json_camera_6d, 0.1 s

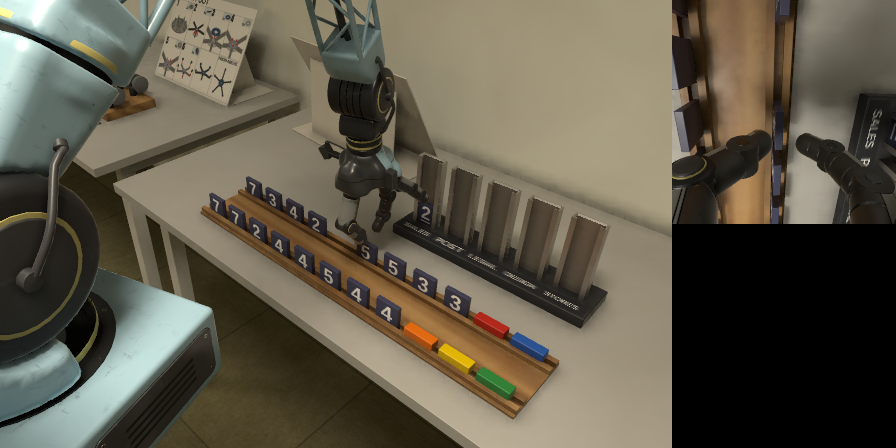R 61 8 1040, 8 77 63, 69 -50 52, 22, tips 0 -24 176, 30 124 157, 0 22 178, -30 124 157. Camera 678, 0 -83 -56
{"arm": {"position": [0.061, 0.008, 1.040], "rotation": [-0.716, -0.398, 0.574, 0.694, -0.499, 0.519], "gripper": 0.022, "thumb": [0.000, -0.024, 0.176], "index": [0.030, 0.124, 0.157], "middle": [0.000, 0.022, 0.178], "ring": [-0.030, 0.124, 0.157]}}

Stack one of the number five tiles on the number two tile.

{"arm": {"position": [0.060, 0.015, 1.045], "rotation": [-0.716, -0.398, 0.574, 0.694, -0.499, 0.519], "gripper": 0.019, "thumb": [0.000, -0.023, 0.176], "index": [0.030, 0.124, 0.158], "middle": [0.000, 0.020, 0.177], "ring": [-0.030, 0.124, 0.158]}}
